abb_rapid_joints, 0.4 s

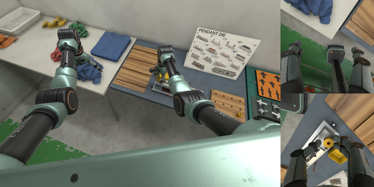R joints 39 -3 52 -2 -90 -14, 614 -209 118, 0 0 -100, 96 27 0, 30, tips 0 -24 146, 12 23 147, -12 23 147. L joints 51 0 49 0 -99 90, 657 238 219, 0 0 -100, 0 -100 0, 126, tips 0 75 145, 12 -74 147, -12 -74 147. Torso joints 863. Base. Camera 122 -9 807, 50 -7 -87, -14 -99 0
T_ROB_R: MoveAbsJ [38.8,-3.0,51.7,-2.4,-90.2,-13.8], vmax, fine, tool0;
T_ROB_R: g_MoveTo 30.0;
T_ROB_R: Set_thumb [0.0,-24.1,145.7];
T_ROB_R: Set_index [11.5,23.0,146.9];
T_ROB_R: Set_middle [-11.5,23.0,147.0];
T_ROB_L: MoveAbsJ [50.8,0.0,48.7,0.0,-99.5,90.0], vmax, fine, tool0;
T_ROB_L: g_MoveTo 126.1;
T_ROB_L: Set_thumb [0.0,75.1,145.5];
T_ROB_L: Set_index [11.5,-74.1,146.5];
T_ROB_L: Set_middle [-11.5,-74.1,146.5];
Set_torso [862.5];
Set_base [0.0,0.0,0.0];

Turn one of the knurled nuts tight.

T_ROB_R: MoveAbsJ [39.1,-2.8,51.0,-2.1,-90.0,-63.1], vmax, fine, tool0;
T_ROB_R: g_MoveTo 30.2;
T_ROB_R: Set_thumb [0.0,-24.1,145.9];
T_ROB_R: Set_index [11.5,23.6,146.8];
T_ROB_R: Set_middle [-11.5,22.8,147.0];
Set_base [-0.1,0.0,0.0];
